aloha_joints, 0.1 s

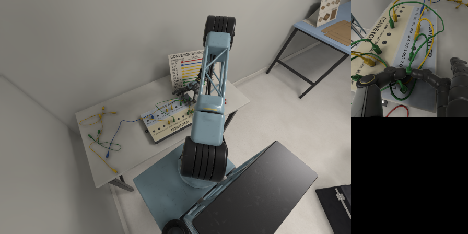R joints 47 66 -1 88 29 69 -73, 524 -328 57, -6 73 -68, 100 7 -1, 8, tips 0 -19 157, 30 106 170, 0 13 159, -30 106 171. Torso joints 634. Base. Head -37 58. Camera -5 161 971, 43 -32 -85, -60 -80 0
[0.824, 1.146, -0.017, 1.539, 0.514, 1.212, -1.279, 0.05, 0.000, -0.019, 0.157, 0.030, 0.106, 0.170, 0.000, 0.013, 0.159, -0.030, 0.106, 0.171, 0.634, 0.000, 0.000, 0.000, -0.646, 1.009]

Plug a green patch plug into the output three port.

[0.823, 1.148, -0.015, 1.538, 0.515, 1.214, -1.278, 0.14, 0.000, -0.023, 0.158, 0.030, 0.122, 0.159, 0.000, 0.022, 0.160, -0.030, 0.122, 0.160, 0.634, 0.000, 0.000, 0.000, -0.645, 1.009]
